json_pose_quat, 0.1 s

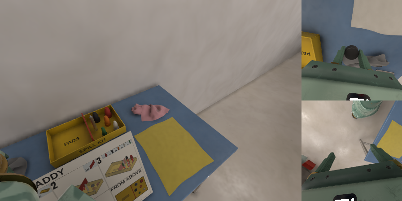R 305 -300 352, 0 0 -100, 0 100 0, 110. L 34 644 107, -2 2 -100, -84 54 2, 40. Base. Head 26 41. Camera 102 37 682, 68 33 -66, 43 -90 0
{"right": {"position": [0.305, -0.300, 0.352], "rotation": [0.000, 0.000, -1.000, 0.000], "gripper": 0.110}, "left": {"position": [0.034, 0.644, 0.107], "rotation": [0.003, 0.479, -0.878, -0.011], "gripper": 0.040}, "base": [0.000, 0.000, 0.000], "head": [0.449, 0.720]}

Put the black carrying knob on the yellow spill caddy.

{"right": {"position": [0.306, -0.300, 0.352]}, "left": {"position": [0.049, 0.642, 0.147], "rotation": [0.004, 0.479, -0.878, -0.009], "gripper": 0.030}, "head": [0.448, 0.720]}
